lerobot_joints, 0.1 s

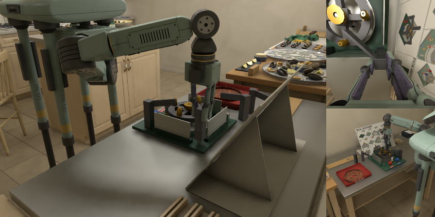R joints 53 112 -79 87 -68 101 -55, 750 -51 132, 0 0 -100, 100 5 0, 26. Torso joints 553. Base. Camera 1114 -643 445, -60 70 -40, 76 64 -2
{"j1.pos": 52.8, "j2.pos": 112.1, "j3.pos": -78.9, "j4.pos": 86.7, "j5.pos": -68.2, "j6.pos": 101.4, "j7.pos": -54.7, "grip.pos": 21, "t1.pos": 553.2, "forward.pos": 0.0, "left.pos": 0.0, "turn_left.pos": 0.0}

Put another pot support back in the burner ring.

{"j1.pos": 52.9, "j2.pos": 111.7, "j3.pos": -79.1, "j4.pos": 87.1, "j5.pos": -68.4, "j6.pos": 101.0, "j7.pos": -54.6, "grip.pos": 12, "t1.pos": 553.4, "forward.pos": -0.1, "left.pos": -0.2, "turn_left.pos": 0.0}
